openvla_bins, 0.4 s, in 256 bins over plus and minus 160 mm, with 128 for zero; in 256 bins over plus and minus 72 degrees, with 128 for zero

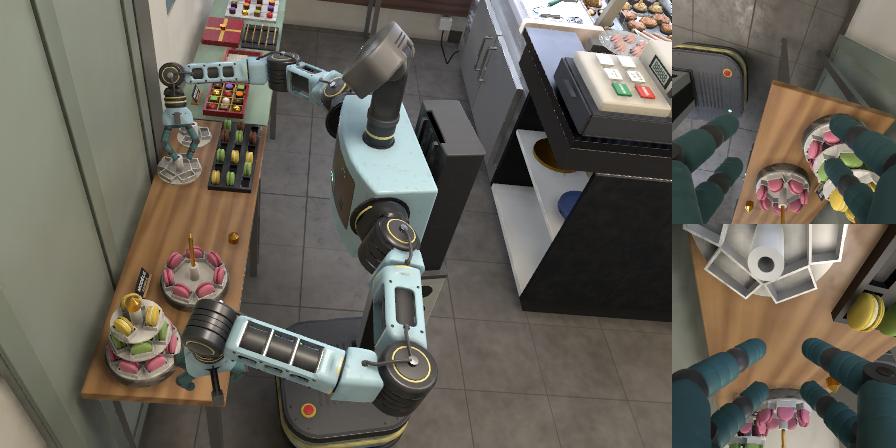R -440 -199 1623, 4 95 30, 96 -12 25, 24, tips 19 -20 131, 19 20 131, -19 20 131, -19 -20 131. L -227 269 1037, -17 51 84, -95 13 -27, 63, tips 19 40 131, 19 -40 131, -19 -40 131, -19 40 131. Base. Camera 1203, 11 -68 -73

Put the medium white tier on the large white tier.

118 125 149 127 128 129 56 128 128 128 128 128 128 128 128 128 128 128 128 128 128 128 128 128 128 145 128 128 128 128 128 128 128 128 128 128 128 128 128 128 128
